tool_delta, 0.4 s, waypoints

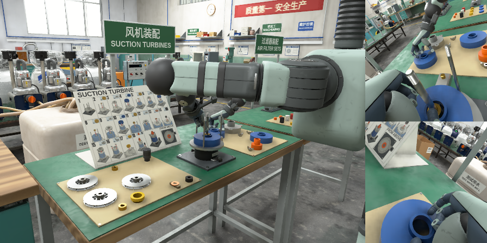R 162 390 1281, -18 90 -39, -92 -1 40, 28, tips 13 12 91, 13 67 92, 5 37 62, -8 34 55. L 101 303 1005, 44 90 0, 0 0 -100, 11, tips 14 -22 91, 15 -54 92, 5 -38 52, -8 -36 47. Base. Camera 416, 0 26 97, 100 -1 0

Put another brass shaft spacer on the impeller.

R500499500500500500501t500500500i500500500m500500500r500500500 L524511421500500500505t500503500i499495499m500501507r500502507 B500500500
